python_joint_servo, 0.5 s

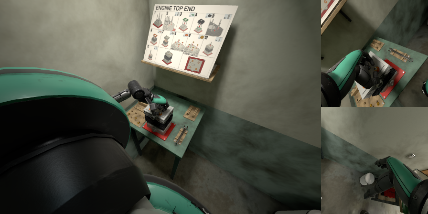R joints 18 73 28 112 78 -103 14, 378 -440 493, 0 0 -100, 100 0 0, 96, tips 15 -12 123, 21 106 124, 4 106 125, -13 107 122, -28 104 102. L joints -33 50 24 133 51 -64 7, 351 330 191, 0 0 -100, -97 22 0, 10, tips 17 -29 106, 18 -65 108, 6 -44 74, -10 -40 66, -22 -39 60. Torso joints 406. Base. Head 43 45. Camera 64 55 641, 51 48 -71, 68 -73 -1
right.servo_j([0.310, 1.270, 0.493, 1.962, 1.355, -1.796, 0.243])
right.gripper.move(0.096)
right.move_thumb(0.015, -0.012, 0.123)
right.move_index(0.021, 0.106, 0.124)
right.move_middle(0.004, 0.106, 0.125)
right.move_ring(-0.013, 0.107, 0.122)
right.move_little(-0.028, 0.104, 0.102)
left.servo_j([-0.576, 0.874, 0.422, 2.315, 0.891, -1.113, 0.124])
left.gripper.move(0.010)
left.move_thumb(0.017, -0.029, 0.106)
left.move_index(0.018, -0.065, 0.108)
left.move_middle(0.006, -0.044, 0.074)
left.move_ring(-0.010, -0.040, 0.066)
left.move_little(-0.022, -0.039, 0.060)
torso.move(0.406)
base.move(0.000, 0.000, 0.000)
head.move(0.751, 0.784)

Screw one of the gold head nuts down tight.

left.servo_j([-0.580, 0.867, 0.407, 2.304, 0.877, -1.095, 0.118])
left.gripper.move(0.003)
left.move_thumb(0.017, -0.033, 0.106)
left.move_index(0.018, -0.058, 0.108)
left.move_middle(0.006, -0.043, 0.074)
left.move_ring(-0.010, -0.041, 0.066)
left.move_little(-0.021, -0.039, 0.060)
